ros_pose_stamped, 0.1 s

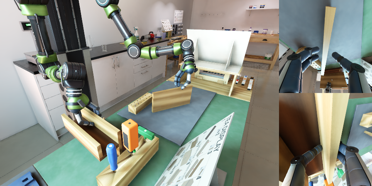R 435 -244 115, 28 34 -90, 0 93 36, 12, tips 0 -15 145, 12 14 147, -12 14 147. L 624 261 157, -17 -30 -94, 87 -50 0, 33, tips 0 26 146, 12 -24 147, -12 -25 147. Base. Camera 932 -538 534, -55 70 -46, 79 61 -1
right_pose: {position: {x: 0.4346, y: -0.2437, z: 0.1146}, orientation: {x: 0.025, y: 0.973, z: 0.179, w: 0.140}}
right_gripper: {position: 0.0122}
right_thumb: {thumb_x: 0.0000, thumb_y: -0.0154, thumb_z: 0.1451}
right_index: {index_x: 0.0115, index_y: 0.0136, index_z: 0.1466}
right_middle: {middle_x: -0.0115, middle_y: 0.0142, middle_z: 0.1470}
left_pose: {position: {x: 0.6242, y: 0.2612, z: 0.1574}, orientation: {x: 0.853, y: 0.492, z: -0.151, w: 0.088}}
left_gripper: {position: 0.0329}
left_thumb: {thumb_x: 0.0000, thumb_y: 0.0257, thumb_z: 0.1458}
left_index: {index_x: 0.0115, index_y: -0.0240, index_z: 0.1471}
left_middle: {middle_x: -0.0115, middle_y: -0.0246, middle_z: 0.1468}
base: {forward: 0.0000, left: 0.0000, turn_left: 0.000}

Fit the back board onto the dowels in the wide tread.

right_pose: {position: {x: 0.4348, y: -0.2433, z: 0.1141}, orientation: {x: 0.025, y: 0.973, z: 0.180, w: 0.140}}
right_gripper: {position: 0.0000}
right_thumb: {thumb_x: 0.0000, thumb_y: -0.0103, thumb_z: 0.1435}
right_index: {index_x: 0.0115, index_y: 0.0088, index_z: 0.1447}
right_middle: {middle_x: -0.0115, middle_y: 0.0087, middle_z: 0.1451}
left_pose: {position: {x: 0.6192, y: 0.2535, z: 0.1306}, orientation: {x: 0.853, y: 0.491, z: -0.152, w: 0.088}}
left_gripper: {position: 0.0328}
left_thumb: {thumb_x: 0.0000, thumb_y: 0.0259, thumb_z: 0.1459}
left_index: {index_x: 0.0115, index_y: -0.0241, index_z: 0.1470}
left_middle: {middle_x: -0.0115, middle_y: -0.0247, middle_z: 0.1468}
